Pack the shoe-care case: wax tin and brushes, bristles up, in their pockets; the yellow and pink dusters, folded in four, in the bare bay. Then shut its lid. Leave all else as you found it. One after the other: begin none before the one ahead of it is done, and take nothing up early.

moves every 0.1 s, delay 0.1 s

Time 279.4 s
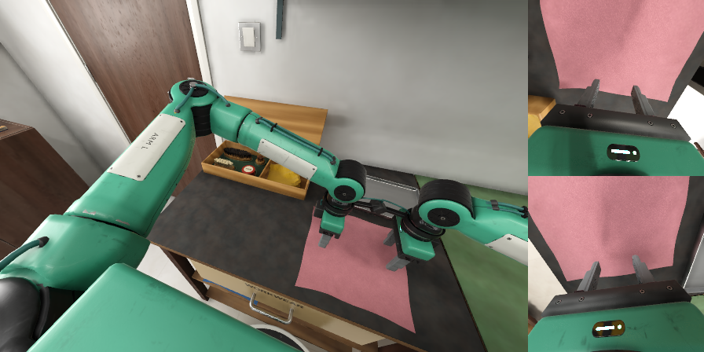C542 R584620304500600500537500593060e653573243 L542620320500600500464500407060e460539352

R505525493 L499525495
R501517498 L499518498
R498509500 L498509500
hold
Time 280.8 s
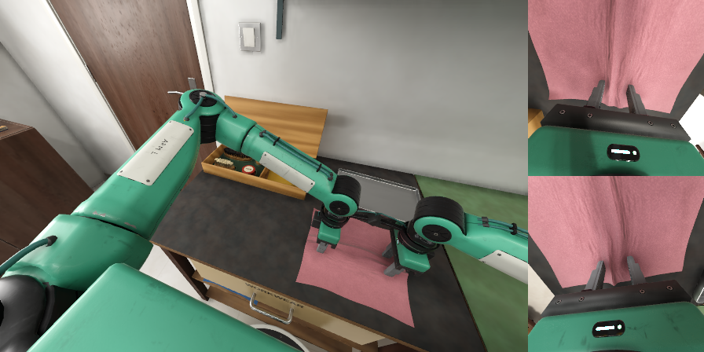C542 R586629302500600500537500593036e653575240 L542629319500600500463500407034e462543353

R498502499500500500490 L499501500500500500490
R499502499500500500490 L499501500500500500490
R499502500500500500490 L499501500500500500490
R499502500500500500490
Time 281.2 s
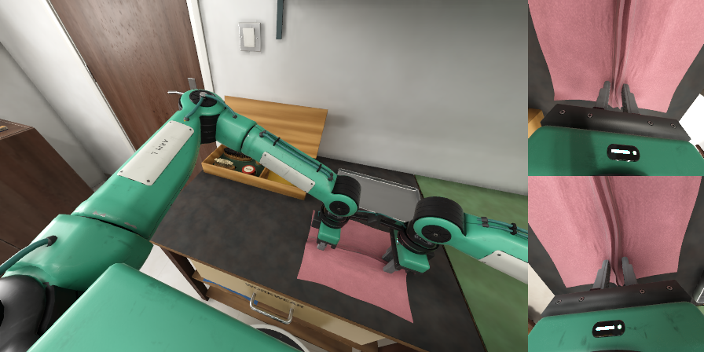C542 R586629302500600500537500593017e653575240 L542629319500600500463500407015e462543353

L499501500500500500497
hold
R499501500500500500493 L499501499500500500494
R499500500500500500493 L499499499500500500494
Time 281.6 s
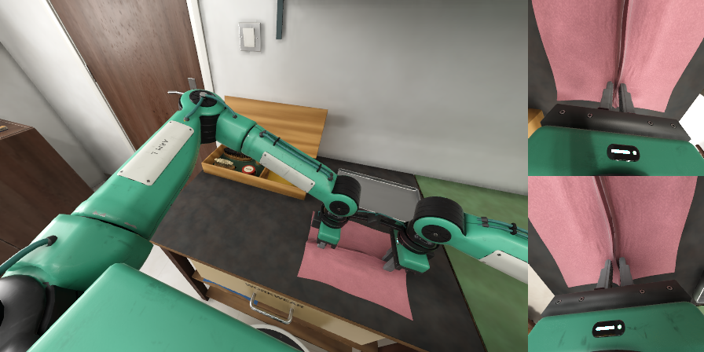C542 R586629302500600500537500593004e653575240 L542629319500600500463500407003e462544353

R499497499500500500495 L499497499500500500495
R499495499 L499495500
R499494500 L498493500
R499493500 L498493499
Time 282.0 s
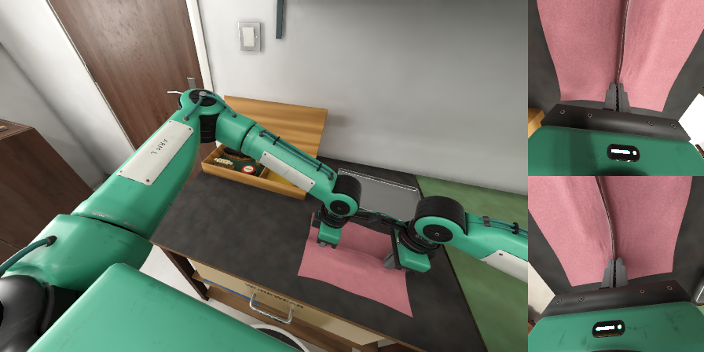C542 R586628302500600500537500593002e653574240 L542628319500600500463500407002e462543353

R499493499 L499494499
hold
L499498500
R499499500
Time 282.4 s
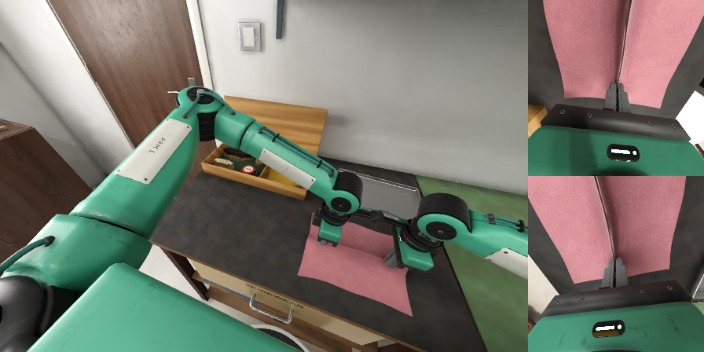C542 R586626302500600500537500593002e653574240 L542626319500600500463500407002e461542353

hold
hold
R499479499 L499479499
R499458499 L499459499e495477496
R498451500500501500500 L498452499500499500500e493473495
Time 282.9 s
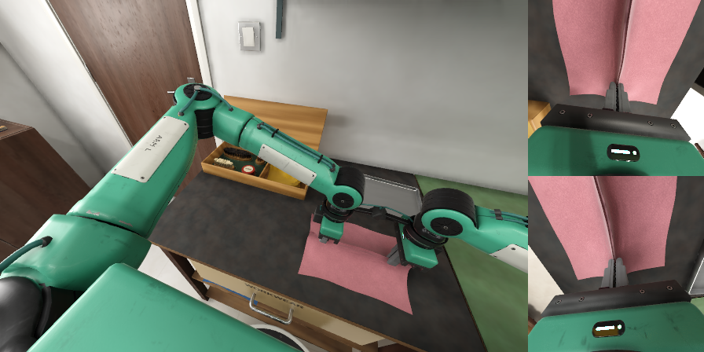C542 R586618302500600501537499593002e654570241 L542617319500600500463500407002e460537352

R497454501499503500500 L498454500499497500500e492477495
R495459503498506500500 L498459503499493500500
R493463506499510500500 L498464504499490500500
R490467508499514500500 L497467506499486501500
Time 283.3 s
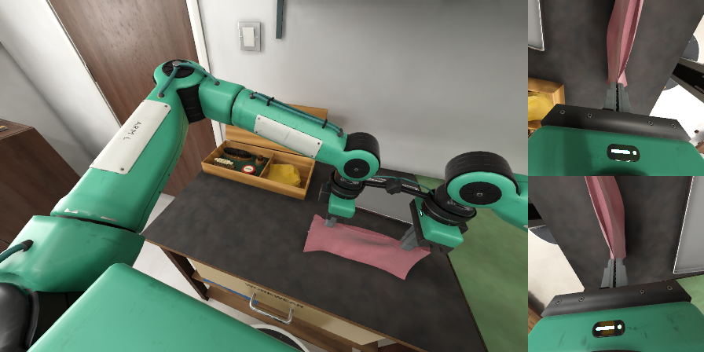C542 R584599304500600500545501589002e653563246 L542599320500600499473499404002e456527350

R488471509498517501500e493483520 L496470507498483501500
R486473512498518501500e491479520 L494473509498482500500
R484475515498517502500e491475519 L492476512498483500500
R479479520498517503500e487478524 L489479517497482499500
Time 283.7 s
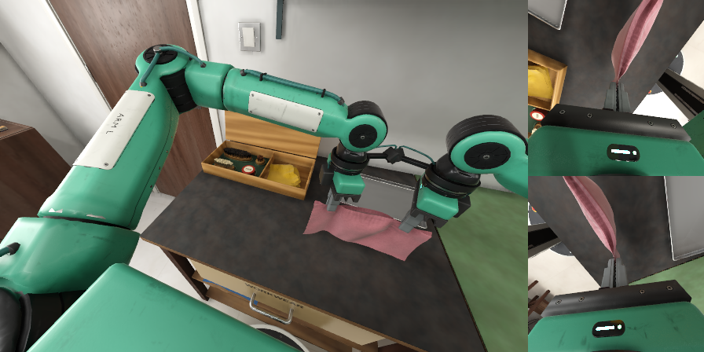C542 R579587309497600497567504574002e649553255 L539587324500600496498496400002e451522348

R476484524498517503500 L486484520496483499500
R473487527498517503500 L483487524495483499500
R471489530497517504500 L482489527495483499500e474501501
R469490531497517505500 L481489528495483499500e473501500
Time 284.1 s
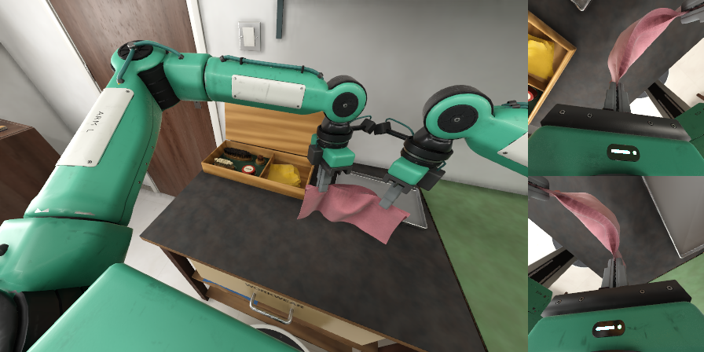C542 R568581321491599494583511555002e641549267 L533581334503599489524489404002e440521349

R469491532498517505500 L481490528495483499500e474503500
R469492533498517505500 L480492529495483498500
R468494534498516506500 L479494531495484497500
R466497536499515507500 L477496533495485496500
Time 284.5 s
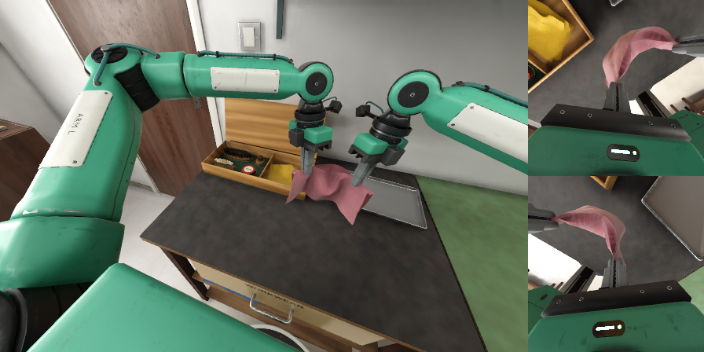C542 R554578336481598494593520531002e631547280 L524578348510598483547480414002e427524348

R465498537499514507500 L477498534495486496500
R464499538499514507500 L477499534494486496500e474512498
R464500539500514508500 L476499535494486495500e476511497
R465500539500513508500 L476499535495486495500e477512497
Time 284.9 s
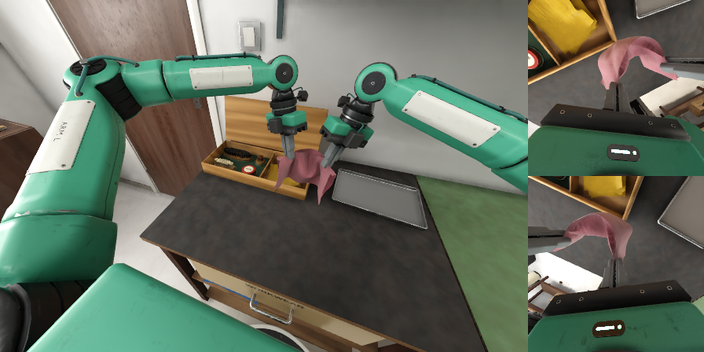C542 R539578353470595497595530511002e619549291 L514578363521595477562469428002e415528347

R465500539500513508500 L476499535495486496500e480513498
R465501539500513507500e466509522 L476500535496487496500e484512498
R465502539501513507500e464510520 L476502536497488496500e486511498
R465504539502512508500e464508518 L476504536497489496500e489511499
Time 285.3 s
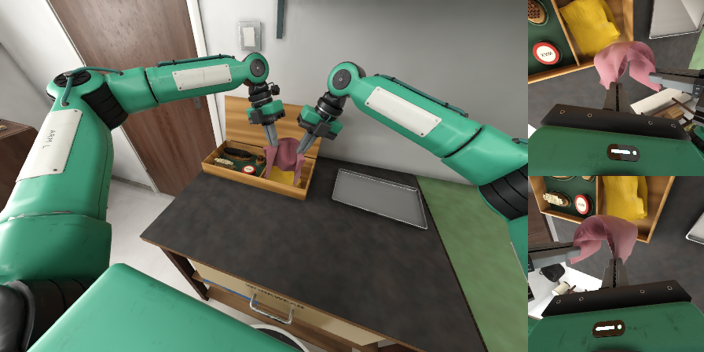C542 R524578371460591503591540492002e604551301 L503578379531592476573461444002e406533346

R466504538502511507500 L476504535498489497500e491510499
R466505538502510507500 L476504535499489497500e492509499
R465505538503511507500 L476504535499489497500e494510500
R466505538503511507500 L476504535499489497500e497509501
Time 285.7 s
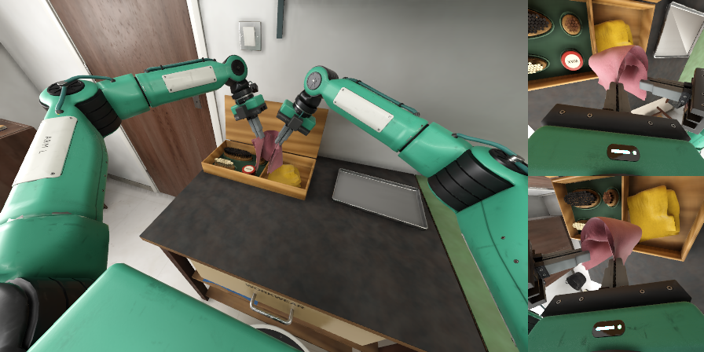C542 R509581388452587512584550479002e587553307 L493581395540589479579455457002e402538345

R468505537503510507500 L477504534499490497500e499508501
R476504528502508505500 L482503525499493498500
R485502518502505503500 L489501515500495499500
R494500508501503502500 L496499507500497500500
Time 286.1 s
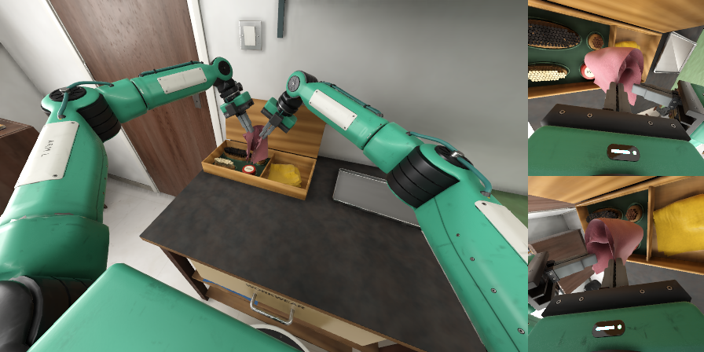C542 R498583402447582520577557471002e572554310 L485583406545587482581451468002e401540344

hold
R501498498
hold
hold
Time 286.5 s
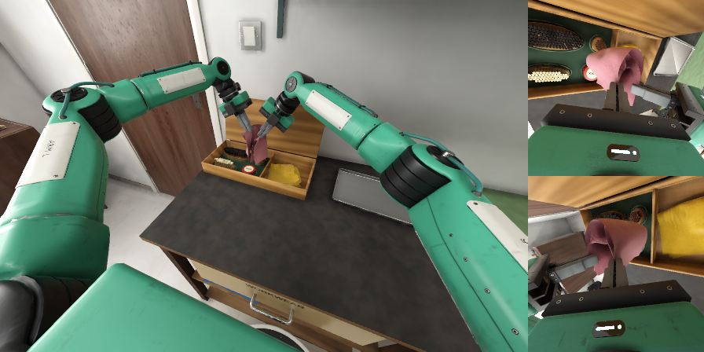C542 R497582402447582521576557470002e571554311 L484582407545588483582452468002e401540345

hold
R502499498
R503499497 L501498498
hold
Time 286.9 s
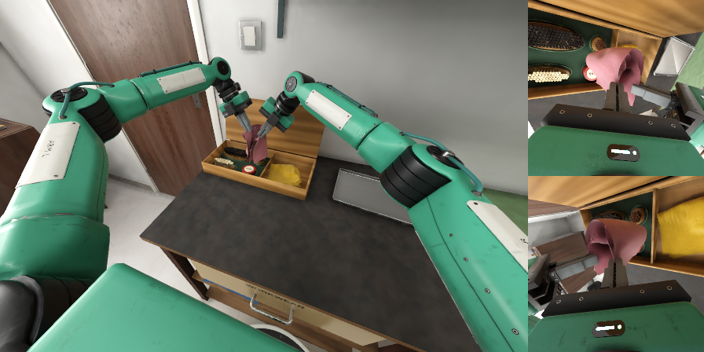C542 R498583402447582521576557470002e571554311 L484582407545588482582452468002e401540345

L501498498
hold
hold
hold
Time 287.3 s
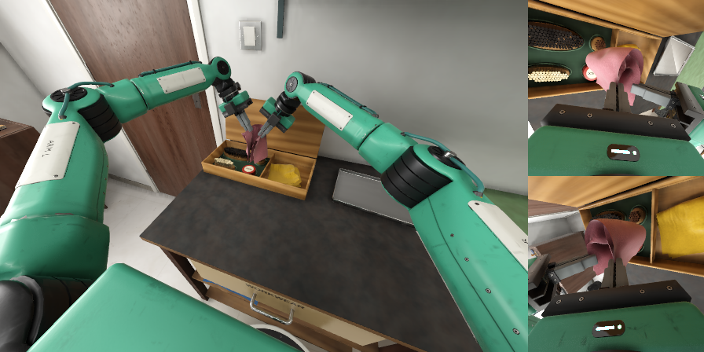C542 R498583402447582520577557470002e572554311 L484582407545588483582452468002e401540345

hold
R502515497 L503512498
R506531496 L506525497
R514534495500500500500 L513527494500500499500
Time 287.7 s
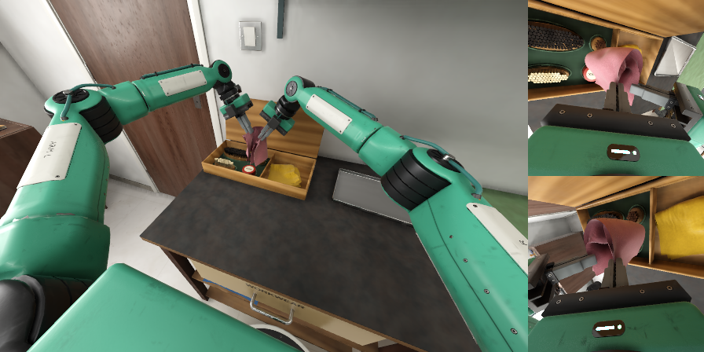C542 R499590402447582521577557470002e574559311 L485588407545588483582452468002e402542345

R522527491500500499500 L522521490500500498500e508506505
R530521487500500498500 L531514486499500498500
R536517485499500498500e532510491 L538509484
R538518485498500498500e531509490 L539510483499500498500
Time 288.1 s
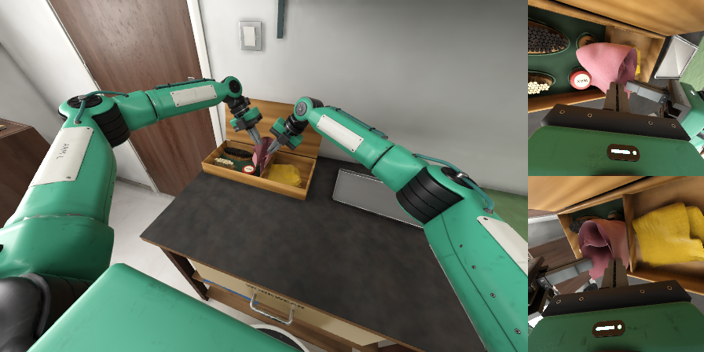C542 R511601397449583520578555470002e587565307 L498596402547586482580449469002e406544347

R537520485498500497500e528510490 L539512483
R533522486499500497500e525511490 L536514485
R529524488499500497500 L533515485500499499500
R525526490 L530516487
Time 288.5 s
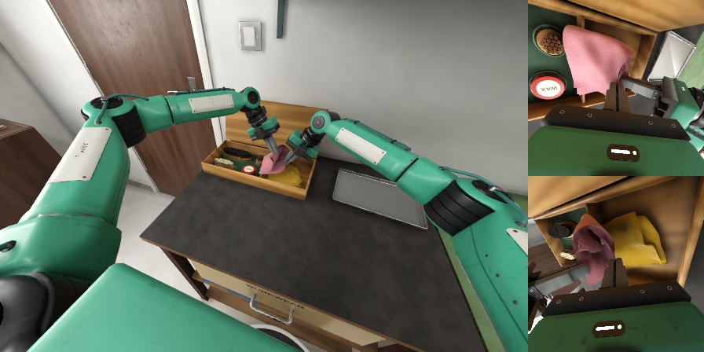C542 R525611392452586519580551469002e599570302 L514602396549585481580448469002e413547350

R520525491 L525517489500500499500
R515521493500500499500 L519515491
R510514495 L513510494
R504507497 L507505496
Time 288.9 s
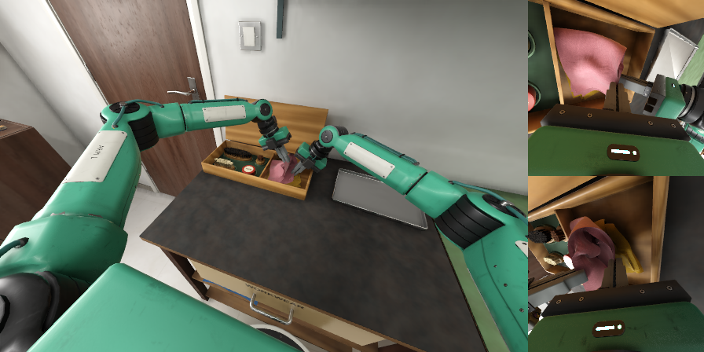C542 R532620389453587518581550469002e604575299 L522609392549585481579447469002e418550352

R503503498500500500512 L503502497
R502499498
R503496498
R504492497
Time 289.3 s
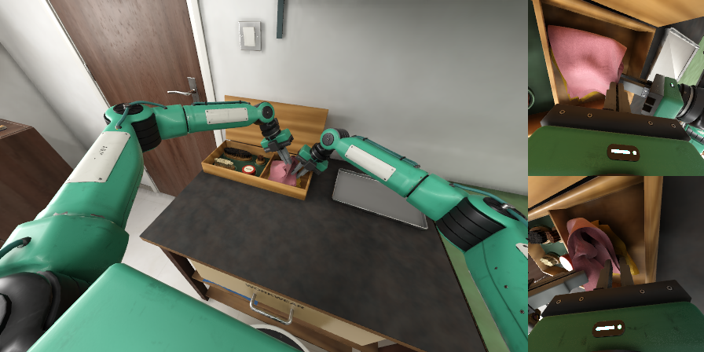C542 R533621389453587518581550469014e605576299 L523609392549585481579447469002e419550352

R507487496 L501499499
R514477492e512489495 L501499499501500502500
R521468487e520483491 L502500498502500504500
R527466480 L503500497503500507500
